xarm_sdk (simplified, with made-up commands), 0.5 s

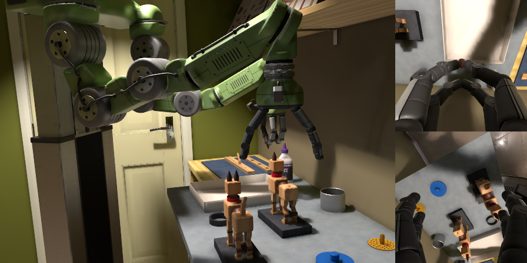R 598 -232 271, 0 0 -100, -99 -14 0, 126, tips 18 -74 147, 18 74 147, -18 74 147, -18 -74 147. L 502 247 201, 0 1 -100, -57 82 1, 4, tips 19 11 146, 18 -10 146, -18 -3 146, -18 7 146. Base. Camera 710 -972 436, -36 92 -16, 93 36 -5
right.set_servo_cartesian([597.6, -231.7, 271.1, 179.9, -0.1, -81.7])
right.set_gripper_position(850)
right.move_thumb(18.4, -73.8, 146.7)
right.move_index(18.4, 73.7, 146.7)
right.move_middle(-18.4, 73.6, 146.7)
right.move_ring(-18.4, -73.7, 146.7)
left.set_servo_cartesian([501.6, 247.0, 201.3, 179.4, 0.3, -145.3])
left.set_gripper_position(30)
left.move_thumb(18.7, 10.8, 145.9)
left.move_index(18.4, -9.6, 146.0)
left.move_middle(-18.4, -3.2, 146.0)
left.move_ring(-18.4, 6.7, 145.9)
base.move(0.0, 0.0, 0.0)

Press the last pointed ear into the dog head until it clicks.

right.set_servo_cartesian([597.6, -232.0, 271.0, 179.9, 0.0, -81.7])
left.set_servo_cartesian([546.1, 130.9, 222.5, 179.9, 0.2, -145.3])
left.set_gripper_position(0)
left.move_thumb(18.7, -7.4, 136.5)
left.move_index(18.4, 15.4, 131.6)
left.move_middle(-18.4, 22.9, 129.2)
left.move_ring(-18.4, -18.6, 130.4)
base.move(0.1, -0.1, 0.0)
